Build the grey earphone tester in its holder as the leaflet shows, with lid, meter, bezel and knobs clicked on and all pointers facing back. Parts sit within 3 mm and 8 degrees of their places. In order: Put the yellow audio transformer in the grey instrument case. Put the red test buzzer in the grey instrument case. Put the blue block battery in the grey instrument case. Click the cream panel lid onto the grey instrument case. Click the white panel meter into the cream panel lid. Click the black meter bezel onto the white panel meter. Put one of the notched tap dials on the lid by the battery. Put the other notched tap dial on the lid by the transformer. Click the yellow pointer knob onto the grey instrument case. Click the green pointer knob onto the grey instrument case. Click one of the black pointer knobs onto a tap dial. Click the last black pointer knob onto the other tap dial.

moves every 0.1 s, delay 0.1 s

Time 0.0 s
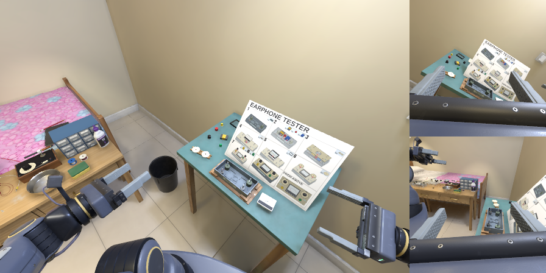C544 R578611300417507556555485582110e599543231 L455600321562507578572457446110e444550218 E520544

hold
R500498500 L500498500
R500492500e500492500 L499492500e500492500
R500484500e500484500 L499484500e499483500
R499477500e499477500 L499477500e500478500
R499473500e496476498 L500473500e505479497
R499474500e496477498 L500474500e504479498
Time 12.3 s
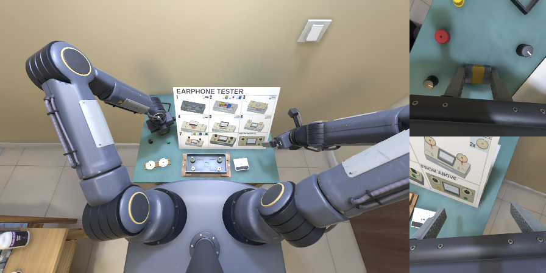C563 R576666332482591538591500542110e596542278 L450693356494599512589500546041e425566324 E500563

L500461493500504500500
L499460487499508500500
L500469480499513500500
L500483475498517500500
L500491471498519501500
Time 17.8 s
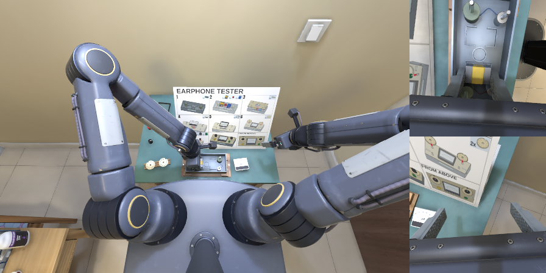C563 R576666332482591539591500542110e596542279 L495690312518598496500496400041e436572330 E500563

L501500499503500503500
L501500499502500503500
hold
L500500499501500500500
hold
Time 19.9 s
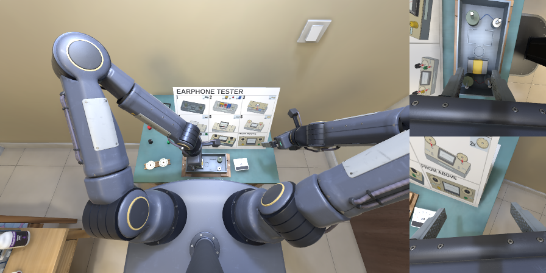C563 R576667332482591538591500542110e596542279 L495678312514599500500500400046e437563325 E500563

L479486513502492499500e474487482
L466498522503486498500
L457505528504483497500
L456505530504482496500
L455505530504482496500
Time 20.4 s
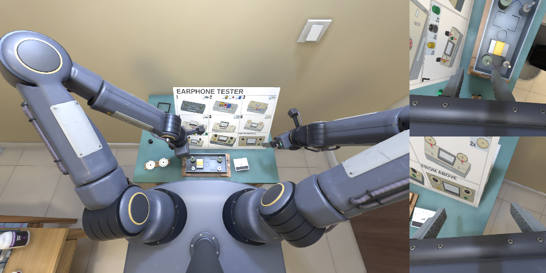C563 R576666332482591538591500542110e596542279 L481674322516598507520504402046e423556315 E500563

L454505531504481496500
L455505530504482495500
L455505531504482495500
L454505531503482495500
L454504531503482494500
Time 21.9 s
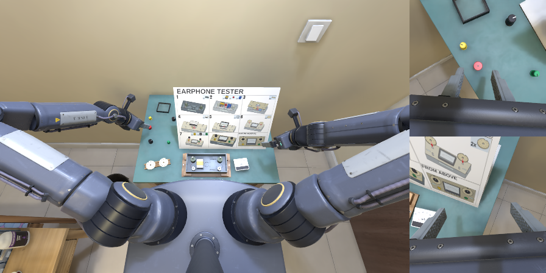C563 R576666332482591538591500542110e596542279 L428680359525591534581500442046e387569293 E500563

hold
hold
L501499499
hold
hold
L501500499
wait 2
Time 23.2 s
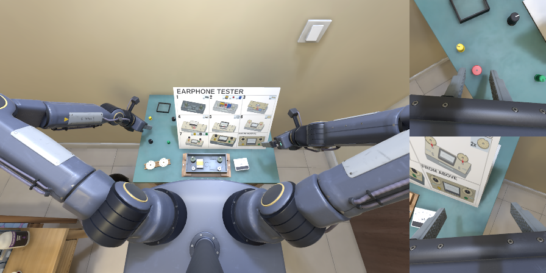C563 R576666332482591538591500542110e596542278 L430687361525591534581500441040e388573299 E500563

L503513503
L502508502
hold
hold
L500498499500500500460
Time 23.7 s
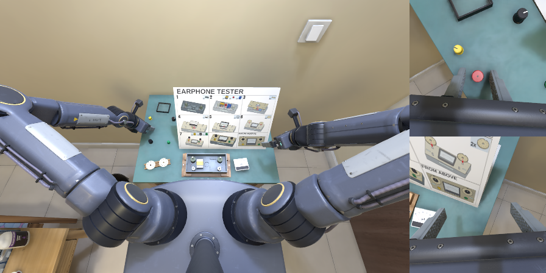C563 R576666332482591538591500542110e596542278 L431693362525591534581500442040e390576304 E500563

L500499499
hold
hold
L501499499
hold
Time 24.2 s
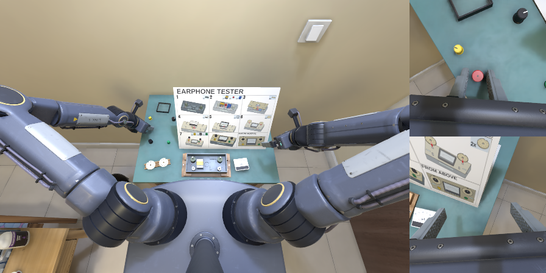C563 R576666332482591538591500542110e596542278 L431693362525591534581500442023e390576304 E500563

hold
hold
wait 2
L500486499
L501472498
L506461492500502501500
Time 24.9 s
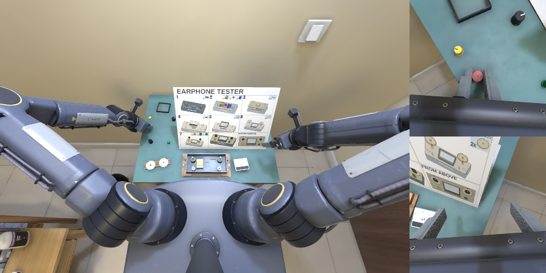C563 R576666332482591538591500542110e596542278 L431689362525591534581500442018e390575303 E500563

L514461483500505501500
L525470471500508501500
L534483461499511500500
L539491457499512500500
L539493457499513500500
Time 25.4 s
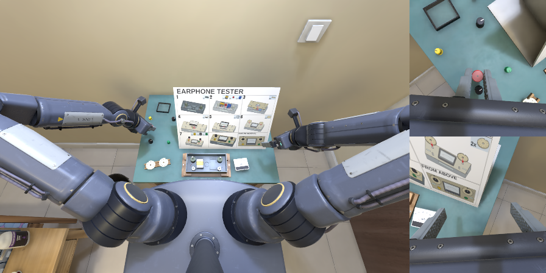C563 R576666332482591538591500542110e596542279 L442675350528591530573501432018e393562294 E500563

L539493456499513500500
L539494457499512500500
L539495462499512500500e527485511
L538497468499511500500e508501510
L539498472500511500500
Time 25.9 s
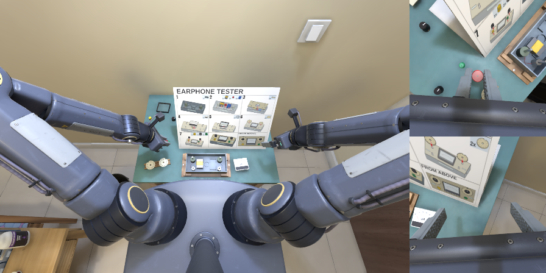C563 R576667332482591538591500542110e596542279 L462672329533592522556500417018e407550297 E500563

L545499475500511499500
L551499478500512499500
L555500481500513499500
L555501483501513499500
L553502485501512498500
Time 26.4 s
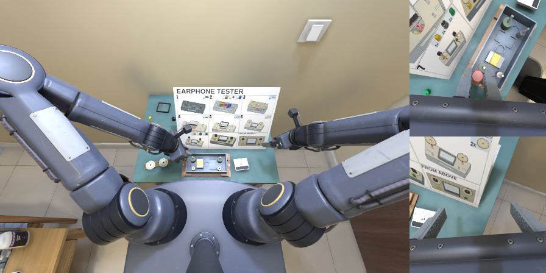C563 R576666332482591538591500542110e596542279 L487671318537592515538500407018e410559310 E500563

L544505486501510498500
L533508487500507499500
L518508490500504499500
L507504494
L501501498
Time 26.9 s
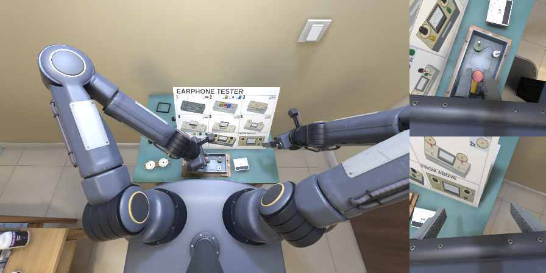C563 R576666332482591538591500542110e596542278 L504675312541591510525500403018e424570326 E500563

hold
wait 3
L499500499
L498500499
hold
hold
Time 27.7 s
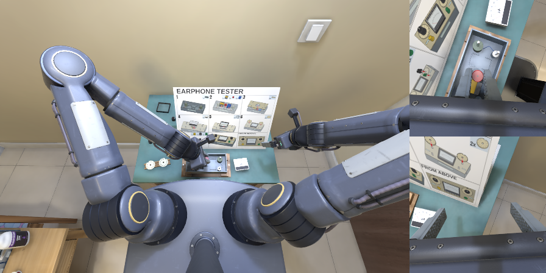C563 R576666332482591538591500542110e596542278 L504675312541591510525500403018e424571326 E500563

hold
L500507499498500503500
L500515500495500506500
L501522500494500506500
L500524499496500504500
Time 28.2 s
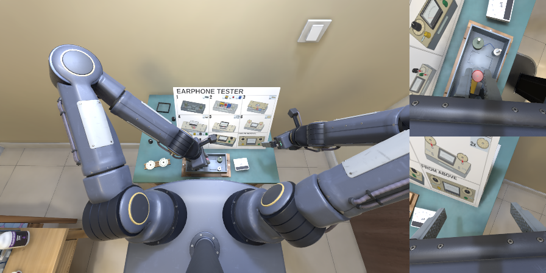C563 R576666332482591538591500542110e596542278 L504679312536593506525497403018e427572328 E500563

L499522498498500502500
L499517499
L500511499
L500505499
L499502499
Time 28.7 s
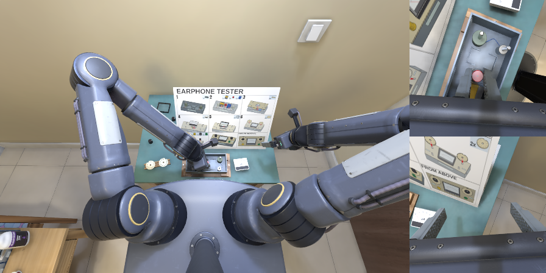C563 R576666332482591538591500542110e596542278 L504688312534594504525495403018e431580333 E500563

L499501500
L500501500
L501500501
hold
L501499501
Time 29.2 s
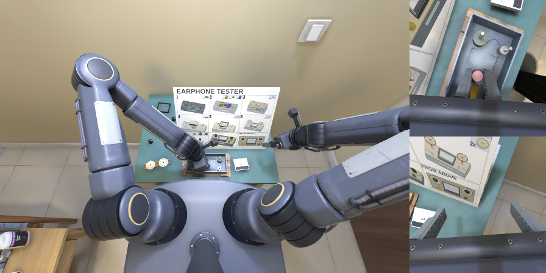C563 R576666332482591538591500542110e596542278 L505689313534594504525495403018e431581333 E500563

L501500500501500499500
L500501499503500498500
L500501499504500496500
L499501499504500496500
L499501499504500496500
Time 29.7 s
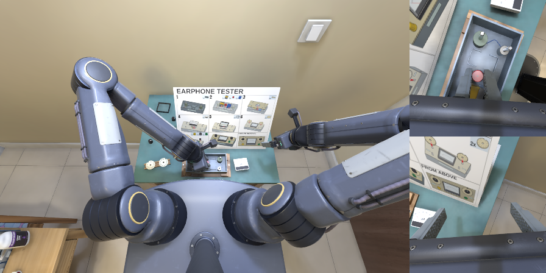C563 R576666332482591539591500542110e596542279 L505689313537593507525497403018e429584334 E500563

L499501499503500497500
L499501499502500498500
hold
L500500499
hold
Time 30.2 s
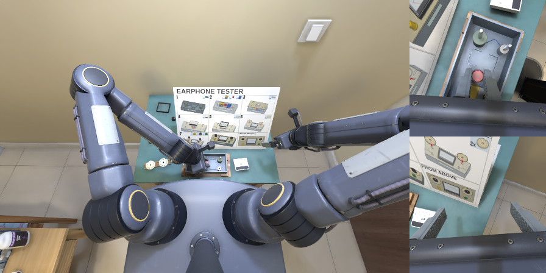C563 R576666332482591538591500542110e596542279 L504689312540591510525500403018e424590334 E500563

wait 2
L499501499
L499502499500500499510
L500501499500500500506
L500500499500500500500
hold
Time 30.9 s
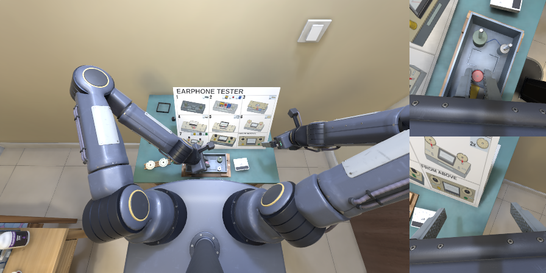C563 R576666332482591538591500542110e596542278 L504690312541591510525500403021e424590334 E500563

hold
hold
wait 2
R492491503502502500490 L499487499
R484481508504505501500 L499474499
R475469513507508502500 L500466499
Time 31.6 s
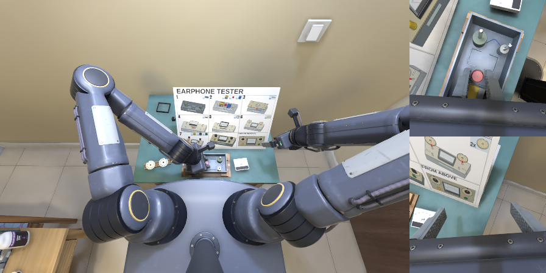C563 R575665332482590539591500542110e596541278 L504689312541591510525500403024e424589333 E500563

R470463516509509503500 L499467499
R467459518510510504500 L496469501500499500500e498459479
R466457519510510504500 L490472502500497500507e492461475
R465456520511509504500 L473478506499491501500e480465468
R466457521511509504500 L456484511499486502512
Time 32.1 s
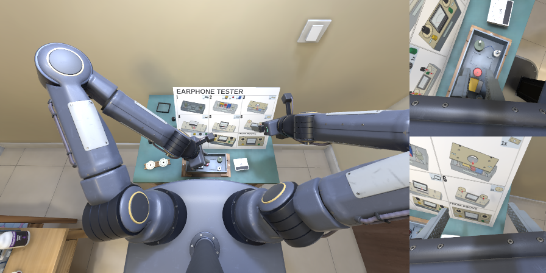C563 R560647341486582555597499526100e590536267 L502672313540591511527500404024e423567323 E500563

R467456524510508505500 L446487514499483502500
R471458527507507505500 L445489514499482502505
R477460534504504503500 L443490514500481501500
R483465540501502502500 L442492514500481501500
R489470545498500500500 L442495514500482501500e490480456
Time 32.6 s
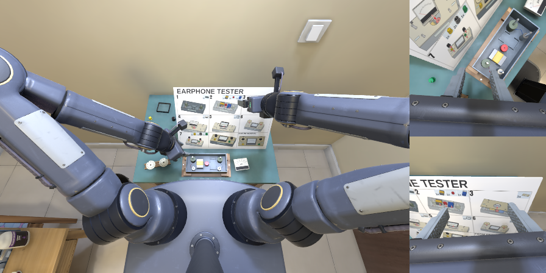C563 R546626355489573567599503513100e585533265 L477666320533592521553500415041e410550300 E500563

R496476547495498499500 L443498516501482501500e493486464
R501480549492496499500 L443501515501482500500e494491472
R505483549490494498500 L443503514501481499503e493495478
R507486548489494498500 L444504514501482499500e487501481
R507489542489496498500 L448504512502484499500e481507482
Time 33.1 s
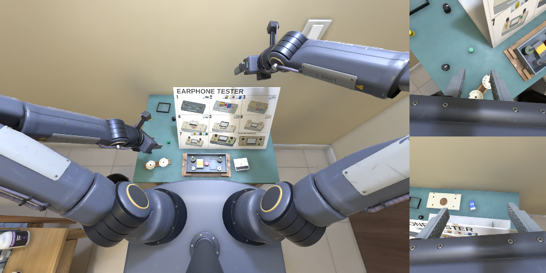C563 R543614379487580559598504517100e593542284 L448665328525592531578500437041e406543282 E500563

R507498523490503497500 L459503510502488500500e481509484
R507507503491510496500 L471501506501491500500e485508488
R506511490493513496500 L486500502e493504494
R506510488496512497500 L495499500
R504506492498507498500
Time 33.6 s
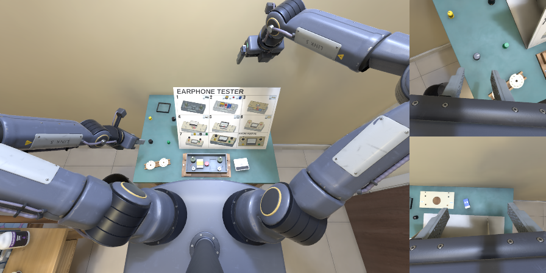C563 R547615389494590544600502509100e592549298 L430667332520591537589500453044e399546275 E500563

hold
hold
hold
hold
R500500498
R501500498 L501499499
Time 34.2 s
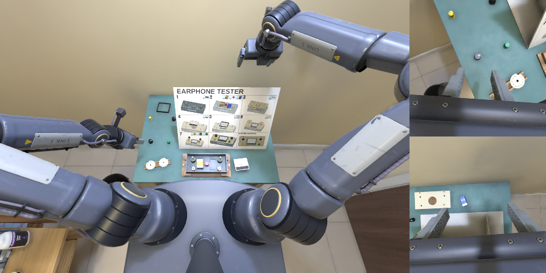C563 R547616387499591542600500503100e591548298 L430667332519591537588500453044e399546275 E500563

hold
hold
hold
R496507502499502506495
R491516504498504512490
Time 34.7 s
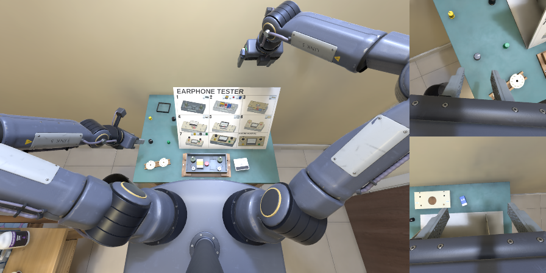C563 R547617387498591542600501503100e591548298 L430667332519591537588500453044e399546275 E500563

R489522507496506516500
R487524508496507518484
R487524508495506518500
R487525507495506519494
R488525507494507518500
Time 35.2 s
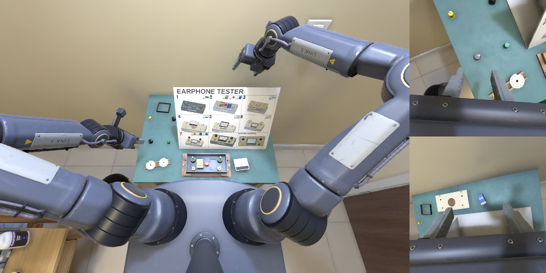C563 R541628391476590536595529491078e595556304 L430667332520591537588500453044e399546275 E500563

R487526507493508517495
R486527507492509515500
R487529506490511512497
R489531505489513509500
R490529503488514505500
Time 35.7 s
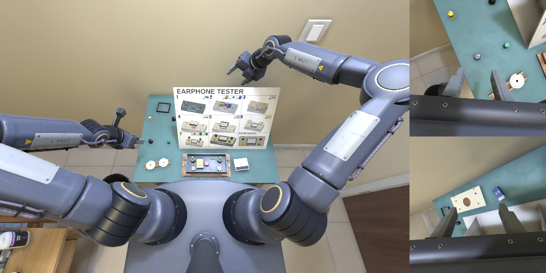C563 R534643395458586529581550470070e599569313 L430667332519591537588500453044e399546275 E500563

R492528502488515500500
R492526501488515497500
R494524499489515494500
R496523498490515492497
R497521498491515490500
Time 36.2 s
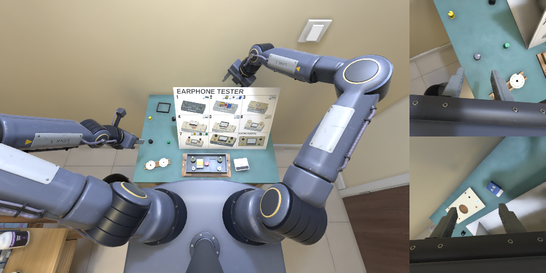C563 R530657396467592521570539440070e590573322 L430667332519591537588500453044e399546275 E500563

R497521498492515490497
R497520498492515490500
R498520498493516490500
R497520498494516489500
R497520498494516489500
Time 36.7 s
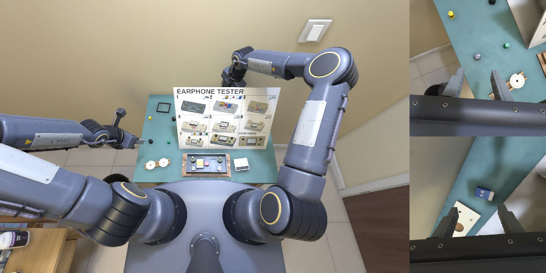C563 R529668395488598513555517418067e575574329 L430667332519591537588500453044e399546275 E500563

R497519498495516488500
R498519498496515489500
R498517498497513490500
R499514498498511492500
R499508499499507495500
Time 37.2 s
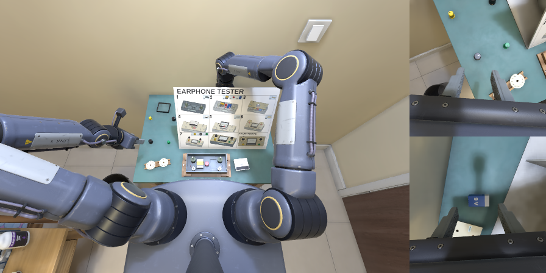C563 R528678395510599505534501406067e560579334 L430667332519591537588500453044e399546275 E500563

R500502499
hold
hold
R501511499
R502522499500499500500
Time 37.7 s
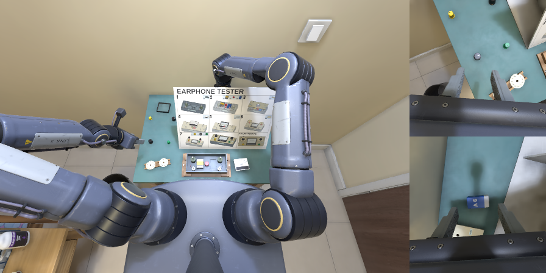C563 R527680395513599504530500405067e556581335 L430667332520591537588500453044e399546275 E500563

R502525499
R502520500
R501517499
R501514499
R500508499
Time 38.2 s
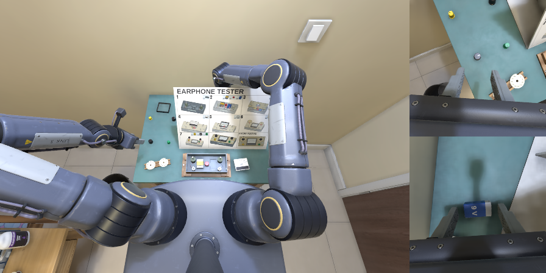C563 R528691395513599504530500405067e555588337 L430667332520591537588500453044e399546275 E500563

hold
hold
R501500499500500500460
R501500499500500500460
R501499499500500500460
hold
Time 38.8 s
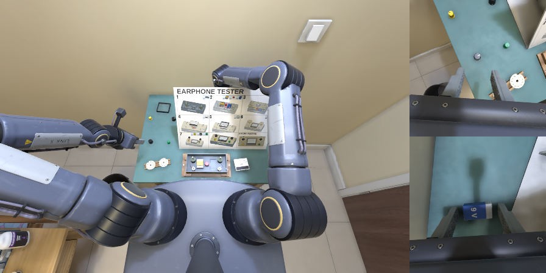C563 R528693395513599504530500405067e555590338 L430667332520591537588500453044e399546275 E500563

R500499499500500500460
R500500499500500500460
R500500499500500500490
R501500499500500500490
R501500499500500500490
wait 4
R501486499
R502473499500499500500
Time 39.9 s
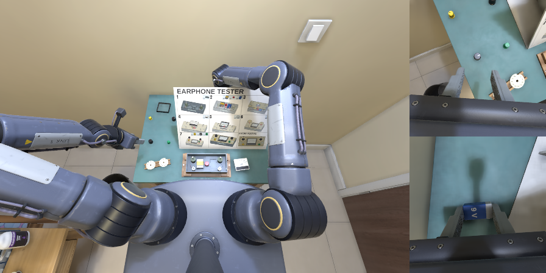C563 R528693395513599504530500405047e555590338 L430667332520591537588500453044e399546275 E500563

R510460499500497501500
R521459496499493501500
R537469496498488501500
R550485494498484501500
R557494493497483501500
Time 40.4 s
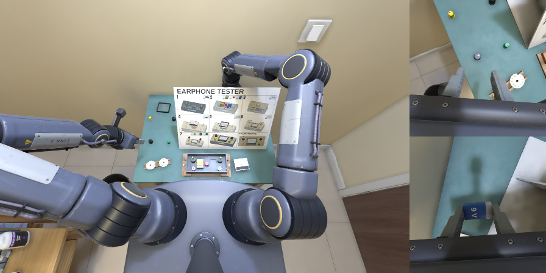C563 R539676394512599504542499409047e563578333 L430667332520591537588500453044e399546275 E500563

R557494493498482501500
R556493493498482501500
R556493493498482501500
R557494493498482501500
R557494493498482501500
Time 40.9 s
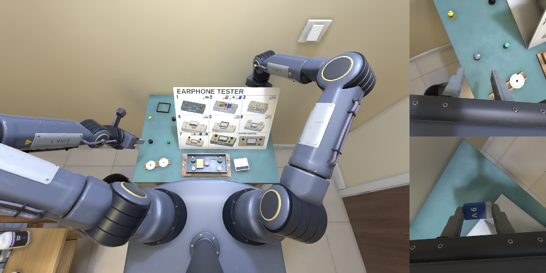C563 R567673391509600503569497428047e584575326 L430667332520591537588500453044e399546275 E500563

R555494491498482501500
R554494489499481501500
R549494483499481501500
R542494477499481501500
R532495470498481501500
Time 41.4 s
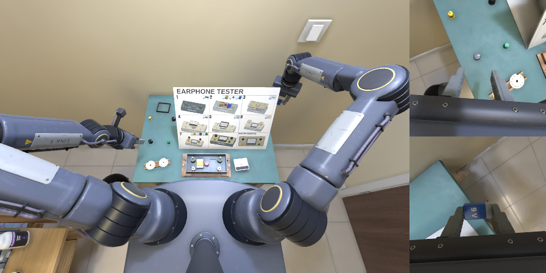C563 R594671384506600503589497454047e600575316 L430667332520591537588500453044e399546275 E500563

R525495464499480501500
R518496457499480501500
R511496450499481501500
R503497446499482502500
R499497444499482502500
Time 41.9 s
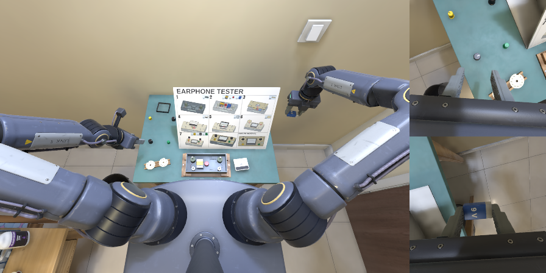C563 R604669364503600503599497487047e610567299 L430667332519591537588500453044e398546275 E500563

R497497442499481502500
R496497443499481501500
R495498443499481501500
R493498445499482502500
R487498449499481502500
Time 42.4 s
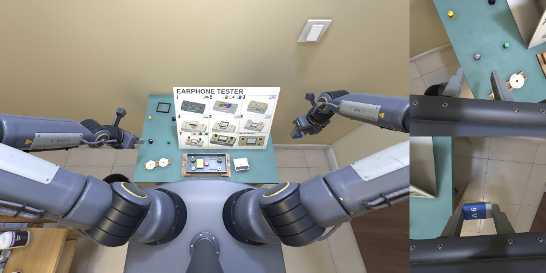C563 R603668335500600502598500521047e612555280 L430667332519591537588500453044e399546275 E500563

R480499456500481502500
R472500466500481502500
R465500472500480502500
R458501480500480502500
R452502488501481502500
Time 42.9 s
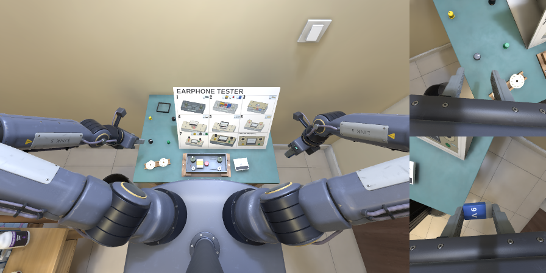C563 R589668316496600501585503553047e607548270 L430667332519591537588500453044e399546275 E500563

R447502495501482502500
R442502499501481502500
R443503501501482502500
R442503501501482502500
R443503501501482502500
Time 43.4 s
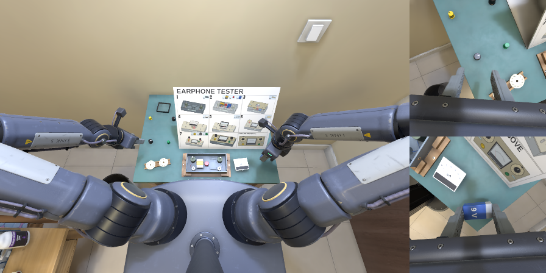C563 R562669315493600501563504578047e605549281 L430667332519591537588500453044e399546275 E500563

R443502502501482502500
R443503502501482502500
R442503501502482502500
R442503501502482502500e470521547
R445502501502482502500e468521542
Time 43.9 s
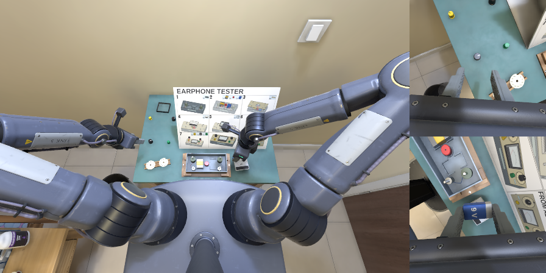C563 R532671316490599501534503594047e596558306 L430667332519591537588500453044e399546275 E500563

R449503499502482502500
R456505495502482502500
R473508490502485502500
R488508487502488502500
R498505490501493502500
